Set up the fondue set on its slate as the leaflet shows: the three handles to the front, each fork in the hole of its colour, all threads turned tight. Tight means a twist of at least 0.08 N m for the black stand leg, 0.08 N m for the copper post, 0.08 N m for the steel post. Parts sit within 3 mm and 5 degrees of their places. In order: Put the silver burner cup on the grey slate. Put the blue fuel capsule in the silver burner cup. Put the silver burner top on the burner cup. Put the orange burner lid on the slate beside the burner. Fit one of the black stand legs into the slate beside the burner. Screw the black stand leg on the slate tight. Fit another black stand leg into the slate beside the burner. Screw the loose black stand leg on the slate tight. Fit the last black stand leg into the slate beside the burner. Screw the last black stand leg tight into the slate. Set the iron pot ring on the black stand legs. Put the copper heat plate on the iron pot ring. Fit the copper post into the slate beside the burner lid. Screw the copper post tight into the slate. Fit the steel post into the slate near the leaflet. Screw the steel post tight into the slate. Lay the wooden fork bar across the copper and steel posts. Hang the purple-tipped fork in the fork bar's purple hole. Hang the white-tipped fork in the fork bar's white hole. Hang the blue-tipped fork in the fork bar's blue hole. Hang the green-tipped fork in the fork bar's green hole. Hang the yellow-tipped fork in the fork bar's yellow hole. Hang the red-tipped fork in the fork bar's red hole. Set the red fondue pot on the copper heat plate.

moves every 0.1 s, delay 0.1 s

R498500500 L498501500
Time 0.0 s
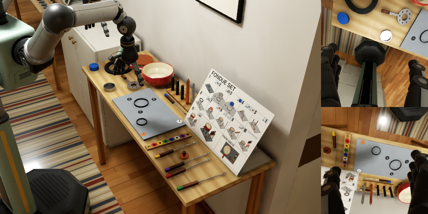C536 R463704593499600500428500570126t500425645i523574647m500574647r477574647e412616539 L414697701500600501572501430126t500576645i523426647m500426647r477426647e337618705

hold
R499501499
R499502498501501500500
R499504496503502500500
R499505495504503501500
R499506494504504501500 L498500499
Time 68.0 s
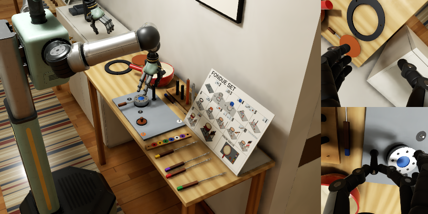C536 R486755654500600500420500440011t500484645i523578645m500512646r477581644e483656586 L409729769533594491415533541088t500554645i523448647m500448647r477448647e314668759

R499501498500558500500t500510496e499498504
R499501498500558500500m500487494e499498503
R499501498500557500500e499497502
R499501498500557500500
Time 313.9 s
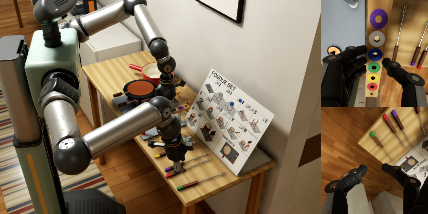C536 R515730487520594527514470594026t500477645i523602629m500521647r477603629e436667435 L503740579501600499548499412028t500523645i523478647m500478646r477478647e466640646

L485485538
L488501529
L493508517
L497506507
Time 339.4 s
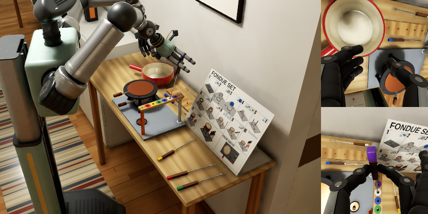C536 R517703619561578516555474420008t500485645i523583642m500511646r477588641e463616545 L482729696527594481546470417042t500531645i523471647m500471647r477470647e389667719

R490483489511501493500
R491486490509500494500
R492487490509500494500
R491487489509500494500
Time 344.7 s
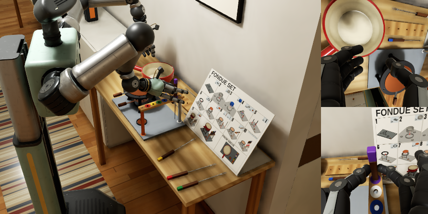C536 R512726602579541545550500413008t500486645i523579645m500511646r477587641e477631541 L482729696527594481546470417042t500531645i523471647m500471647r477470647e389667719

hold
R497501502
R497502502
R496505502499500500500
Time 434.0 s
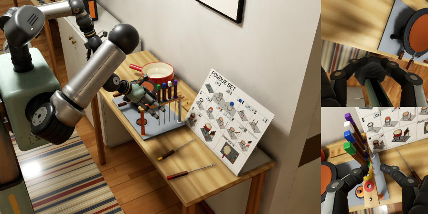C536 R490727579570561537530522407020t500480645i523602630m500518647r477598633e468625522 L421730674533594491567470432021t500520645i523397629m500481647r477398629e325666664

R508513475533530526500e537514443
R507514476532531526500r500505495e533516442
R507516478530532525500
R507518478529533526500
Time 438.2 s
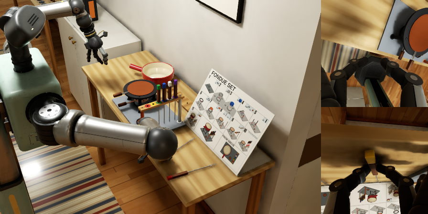C536 R501776547541582541433496574008t500484645i523597634m500510646r477592638e496677458 L421730674533594491567470432021t500520645i523397629m500481647r477398629e325666664

R498482502500499500500t500508497i500493505m500489496
R497474502498497498500t500505498m500493497
R497463502492486490500t500504499i500499501m500494498r500504497
R497456502486475483500i500499500r500506496
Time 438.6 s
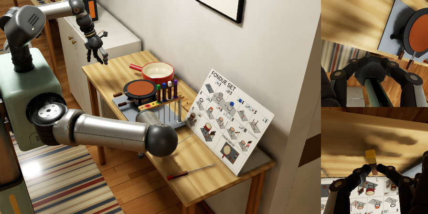C536 R501768547541582541429500571009t500485645i523590639m500511647r477587642e495673457 L421730674533594491567470432021t500520645i523397629m500481647r477398629e325666664

R497456502481467477500t500505498m500493497
R497460502476462473500t500506498i500499500m500491497e494470496
R497462502474461471500t500507497i500496502m500490496r500502499e494470501
R497463502473463471500t500507497i500493504m500489495r500499501e493471499
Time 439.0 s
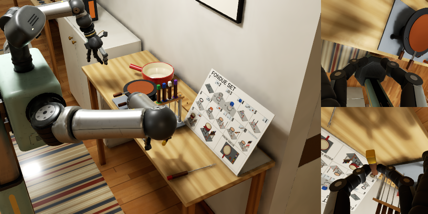C536 R501749547549577541413544521009t500485645i523589639m500511647r477592638e494659461 L421730674533594491567470432021t500520645i523397629m500481647r477398629e325666664

R497463502472463472500t500508497m500488495r500498501e491471499
R496464502470464472500t500509497i500493504m500486494r500498502
R496464503469465472500
R495463505468465472500i500496502
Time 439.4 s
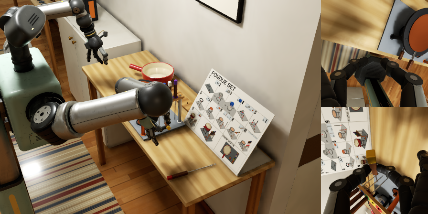C536 R501733547558571539446570453008t500485645i523582644m500511647r477589640e491644468 L421730674533594491567470432021t500520645i523397629m500481647r477398629e325666664

R495464507467467473500r500499500e486472501
R494464509466467472500r500497501e481468506
R492465513465469473500i500498500r500496502e475462510
R491464517465470474500r500494503e471462512
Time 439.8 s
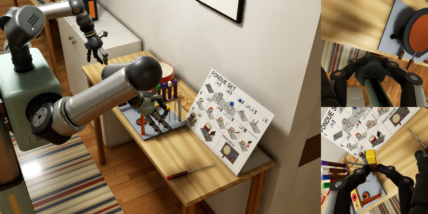C536 R500717550567564538508544411008t500485645i523579645m500511647r477587641e484628477 L421730674533594491567470432021t500520645i523397629m500481647r477398629e325666664

R488461526470476478500r500494503e465461513
R485457536477482483500e464466513
R482460545487491491500r500495502e472478513
R480466551e481488516
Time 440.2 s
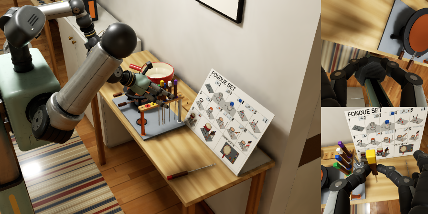C536 R496701560573558537544502410008t500485645i523577645m500511647r477581644e466609490 L421730674533594491567470432021t500520645i523397629m500481647r477398629e325666664

R480472552t500506498m500490496e485493518
R481476550t500504499i500504499m500494498r500502499e485494518
R484486539500499500500i500507497r500506497e485494513
R489496525i500508497r500507497e486493506
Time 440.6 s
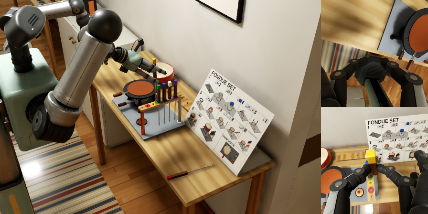C536 R487687584573558536545498411009t500485645i523579644m500511647r477579644e455605504 L421730674533594491567470432021t500520645i523397629m500481647r477398629e325666664

R494500512i500506497m500493497r500506497e494495498
Ri500504498r500504498
Rr500503498
R499501501i500502499
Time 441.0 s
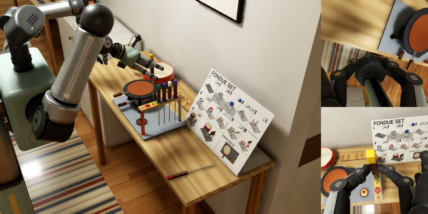C536 R485687588573558536546498411009t500484645i523586641m500511647r477586641e449603509 L421730674533594491567470432021t500520645i523397629m500481647r477398629e325666664

hold
R498502501501500500500
R499505500
R500506499501500501500
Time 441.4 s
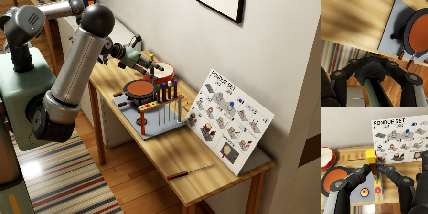C536 R485688588573558537546499411009t500484645i523588640m500511647r477587640e449603509 L421730674533594491567470432021t500520645i523397629m500481647r477398629e325666664

R500506500501500501500
R500506500
R499506500501500500500
R498506500501500501500
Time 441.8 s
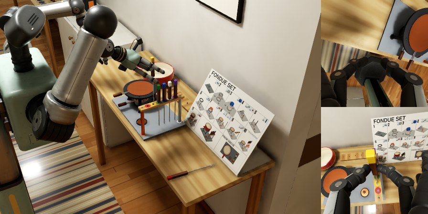C536 R486690588572558537546500411009t500484645i523588640m500511647r477587640e451604509 L421730674533594491567470432021t500520645i523397629m500481647r477398629e325666664

R499506500
R499506501
R499506501
R498505501
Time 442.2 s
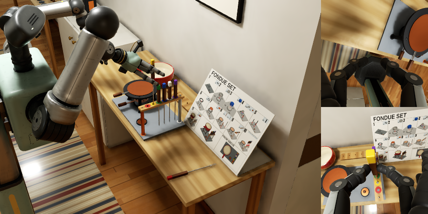C536 R486692587571559538546501411009t500484645i523588640m500511647r477587640e452605510 L421730674533594491567470432021t500520645i523397629m500481647r477398629e325666664

R498505501
hold
hold
hold
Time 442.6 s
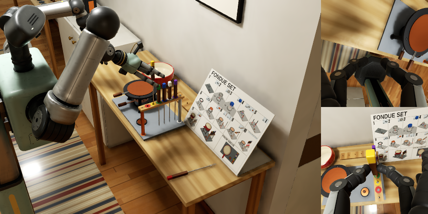C536 R486694587572559538546501411009t500484645i523588640m500511647r477587640e452606511 L421730674533594491567470432021t500520645i523397629m500481647r477398629e325666664

R498508501
R498515501
R499519501
R499521501
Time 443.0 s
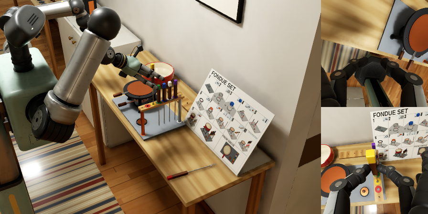C536 R486698587572559538546501411009t500484645i523588640m500511647r477587640e453607513 L421730674533594491567470432021t500520645i523397629m500481647r477398629e325666664

R498529500
R498535500e509514513
R498539501e508517517
R498539502
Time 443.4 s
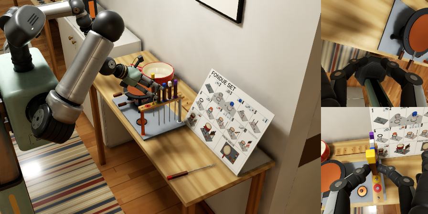C536 R486711587572559538546501411009t500484645i523588640m500511647r477587640e455613520 L421730674533594491567470432021t500520645i523397629m500481647r477398629e325666664

R498536501
R498531501
R498518500
hold
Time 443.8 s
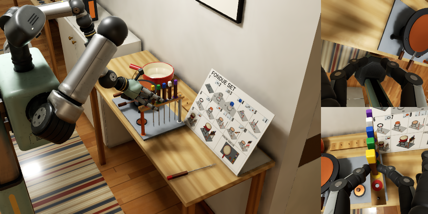C536 R486726588571559538546501411009t500484645i523588640m500511647r477587640e456622531 L421730674533594491567470432021t500520645i523397629m500481647r477398629e325666664

R498500500
hold
hold
R499502502
R499504501
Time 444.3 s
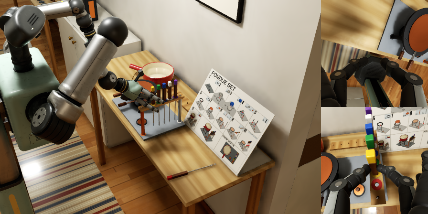C536 R486726587572559538546501411009t500484645i523588640m500511647r477587640e456623531 L421730674533594491567470432021t500520645i523397629m500481647r477398629e325666664

hold
R499503501t500505498m500492497
Rt500506498i500499500m500491497r500498501
Rt500507497i500497501m500490496r500495503
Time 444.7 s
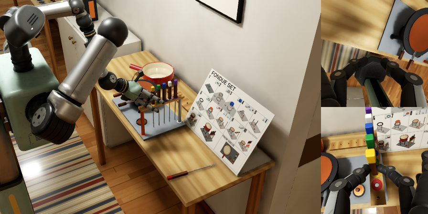C536 R486726587572558538546501411009t500484645i523588640m500511646r477587640e456623532 L421730674533594491567470432021t500520645i523397629m500481647r477398629e325666664

Rt500506498i500498501m500492497r500496502
R499503501t500502499i500501500m500497499r500501500
Rt500499500i500502499m500501500r500503498
hold
